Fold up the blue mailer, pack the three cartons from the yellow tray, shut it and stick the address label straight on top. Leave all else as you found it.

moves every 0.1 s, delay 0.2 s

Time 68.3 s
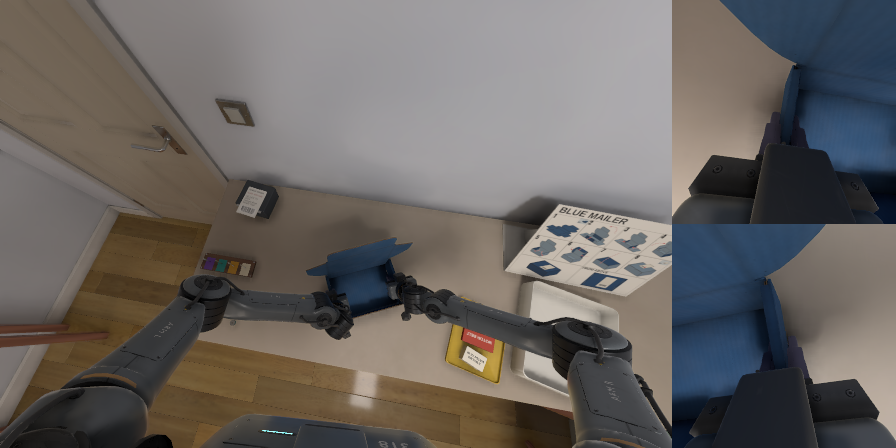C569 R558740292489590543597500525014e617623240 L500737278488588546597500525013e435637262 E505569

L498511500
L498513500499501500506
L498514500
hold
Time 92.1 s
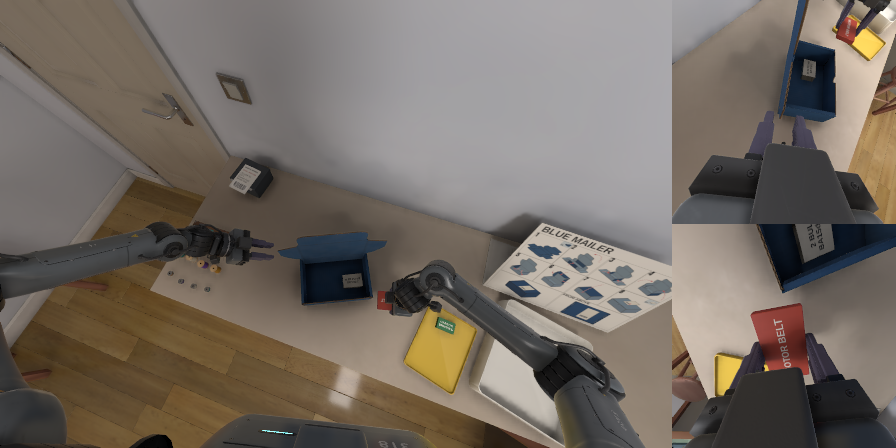C569 R551715270500600500508500600058e614631229 L454693305573568505510496401029e373586261 E505569

R451500514500495500500e463493547
R451501514500496500500e459494540
R450501515500496500500e455498529
R450500515500495501500
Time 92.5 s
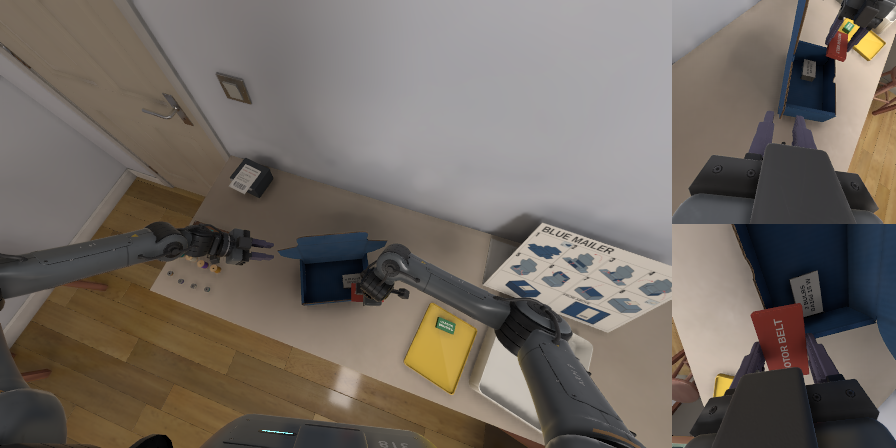C569 R529715276500600500500500600058e599629250 L454693305573568505510496401029e373586261 E505569

R451500515500495501500
R452502515500496500500
R459508512500497500500
R469517508500498500500
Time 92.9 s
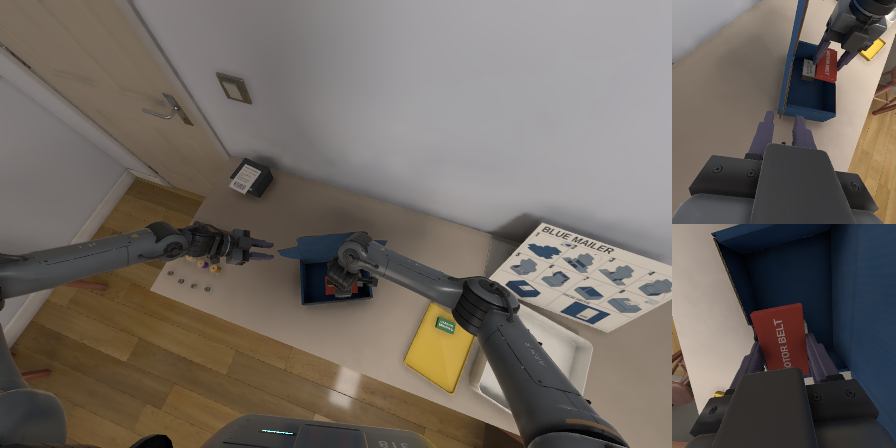C569 R507716283500600500493500600058e578629260 L454693305573568505510496401029e373586261 E505569

R484529505
R495537502
R501540500
R501537499501499501500
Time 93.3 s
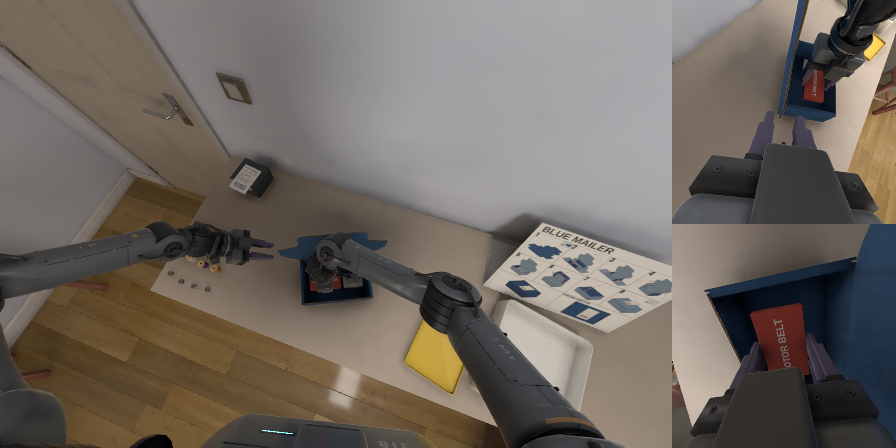C569 R496726287501600499491501600058e562629262 L454693305573568505510496401029e373586261 E505569

R500528499
R500518500500500500511
R500509501
hold
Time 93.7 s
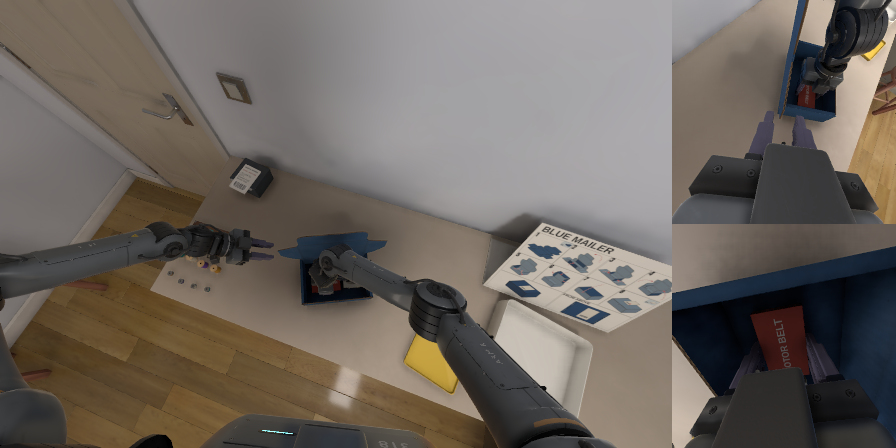C569 R496740286500600500490500599058e556631258 L454693305573568505510496401029e373586261 E505569

R501500499
hold
hold
hold
